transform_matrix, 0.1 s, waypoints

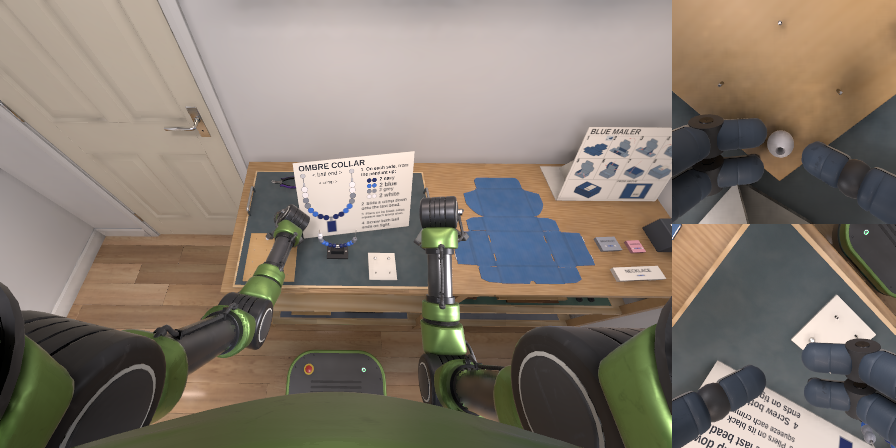R 480 -273 1028, -1 0 -100, -74 67 0, 20, tips 0 -19 129, 12 18 131, -12 18 131. L 579 180 827, 0 0 -100, 75 66 0, 20, tips 0 19 129, 12 -18 131, -12 -18 130. Base. Camera 100 0 1769, 50 1 -87, 1 -100 0
right matrix: -0.668 -0.744 -0.007 0.480 -0.744 0.668 -0.002 -0.273 0.006 0.004 -1.000 1.028; gripper: 0.020; thumb: 0.000 -0.019 0.129; index: 0.012 0.018 0.131; middle: -0.012 0.018 0.131
left matrix: -0.664 0.748 -0.004 0.579 0.748 0.664 0.002 0.180 0.004 -0.002 -1.000 0.827; gripper: 0.020; thumb: 0.000 0.019 0.129; index: 0.012 -0.018 0.131; middle: -0.012 -0.018 0.130
base: 0.000 0.000 0.000

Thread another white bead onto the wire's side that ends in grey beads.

right matrix: -0.670 -0.742 -0.009 0.480 -0.742 0.670 0.004 -0.274 0.003 0.009 -1.000 1.028
left matrix: -0.659 0.752 0.003 0.581 0.752 0.659 0.005 0.181 0.002 0.006 -1.000 0.819
